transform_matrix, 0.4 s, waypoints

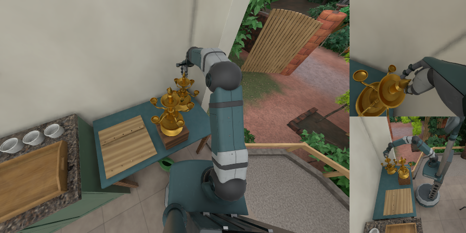R 754 143 353, 0 1 -100, 99 17 0, 2, tips 2 35 124, 29 59 126, 7 45 70. Base. Head 3 56. Camera 11 177 895, 56 3 -83, 5 -100 0
matrix: -0.167 0.986 0.003 0.754 0.986 0.167 0.010 0.143 0.010 0.005 -1.000 0.353; gripper: 0.002; thumb: 0.002 0.035 0.124; index: 0.029 0.059 0.126; middle: 0.007 0.045 0.070
base: 0.000 0.000 0.000
head: 0.052 0.979

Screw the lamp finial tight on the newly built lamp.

matrix: -0.167 0.986 0.002 0.754 0.986 0.167 0.010 0.142 0.009 0.004 -1.000 0.353; gripper: 0.000; thumb: 0.013 0.040 0.122; index: 0.020 0.052 0.122; middle: 0.007 0.044 0.069
base: 0.000 0.000 -0.001
